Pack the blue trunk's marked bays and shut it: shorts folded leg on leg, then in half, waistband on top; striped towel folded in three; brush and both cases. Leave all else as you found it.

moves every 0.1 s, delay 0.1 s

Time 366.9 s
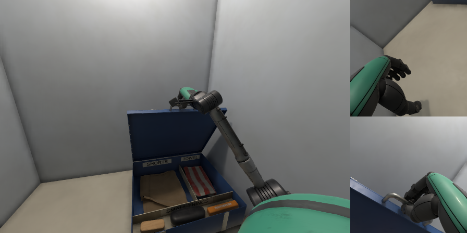C517 R506531396479568571480426565000t515537624i521549624m504550623r488552621l472550609e570580319 L379630273498599513514514402062t515492624i521415626m504414625r487414622l472412609e421605171 E458514

R504504485498500500500m500499499
R504503486i500497499r500499500
R502501490
R501498494499500501500l500499500
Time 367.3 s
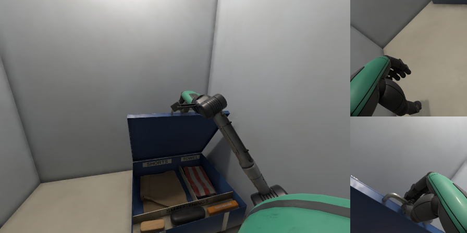C517 R508534390479569569479428566000t515537624i521549624m504550623r487552621l472550609e572583316 L379630273498599513514514402062t515492624i521415626m504414625r487414622l472412609e421605171 E458514

Rr500498499
hold
Rl500498499
R499496498
R497496500 B498501498
R495497501499499500500r501499500 B496502497
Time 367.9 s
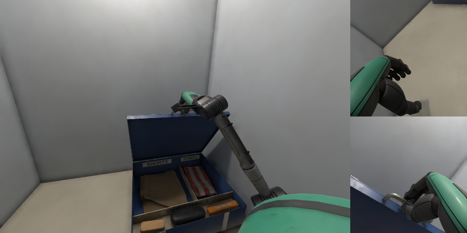C517 R508534390479569569480428566000t515536624i521549624m504550623r487552621l472550609e572583315 L379630273497599513514514402062t515492624i521415626m504414625r487414622l472412609e421605171 E458514

R494497502 B495502496
R492497503500499501500 B494503495
R490496506500498501500t502519493r500498499 B493503494
R488496507500498501500 B492504492
